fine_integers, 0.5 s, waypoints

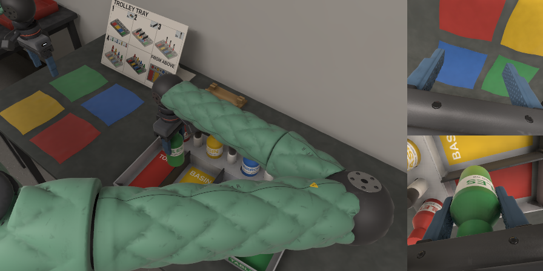R 563 -117 175, 0 0 -100, -100 -9 0, 55. L 483 362 284, 0 0 -100, -4 100 0, 80. Base. Camera 121 -577 922, 52 41 -75, 62 -79 0
56283,-11696,17474,23208,-21152,-37,5466,48267,36166,28358,601,-31408,49,8008,0,0,0

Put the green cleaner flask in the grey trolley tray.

59094,-31897,17776,23184,-21142,-14,4477,48275,36142,28360,602,-31405,42,8008,-7,-9,0
